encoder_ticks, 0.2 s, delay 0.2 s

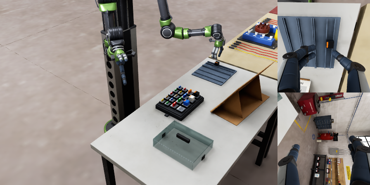R joints 31 -1 141 0 -100 -1, 503 -468 1259, 85 -49 -17, 15 -8 99, 126, tips 0 -75 146, 12 74 147, -12 74 147. L joints 33 4 95 -31 -80 -121, 425 502 925, 0 -5 -100, -3 100 -5, 42, tips 0 30 145, 12 -29 147, -12 -29 147. Torso joints 763. Base. Camera 1425 -1189 1966, -61 54 -58, 68 73 -4
2397,2037,3652,2053,914,2042,126,0,-75,146,12,74,147,-12,74,147,2422,2099,3129,1691,1139,673,42,0,30,145,12,-29,147,-12,-29,147,763,0,0,2048

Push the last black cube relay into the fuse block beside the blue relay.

2397,2037,3652,2052,914,2042,126,0,-75,146,12,74,147,-12,74,147,2448,2113,3061,1673,1179,720,42,0,30,145,12,-28,146,-12,-29,147,763,0,0,2048
